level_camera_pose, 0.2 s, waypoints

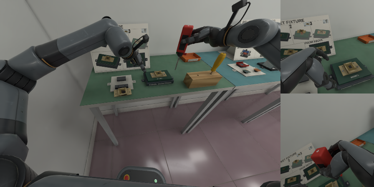R 212 146 489, -83 42 36, 39 -1 92, 36, tips 19 19 124, 26 71 125, 6 71 124, -15 71 121. L 11 277 476, 48 87 11, 23 -1 -97, 47, tips 17 -3 124, 27 -89 125, 6 -44 75, -13 -40 67. Base. Camera 403, 0 73 69, 100 0 0
R553536372417542536539499592036t500500500i500500500m500500500r500500500 L503569369548587511523499403047t500500500i500500500m500500500r500500500 B500500500

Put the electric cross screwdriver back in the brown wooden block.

R557536370423542549553499585021t504535490i498480494m500488495r500496499 L503569369548587511524499403047m500500501r500500501
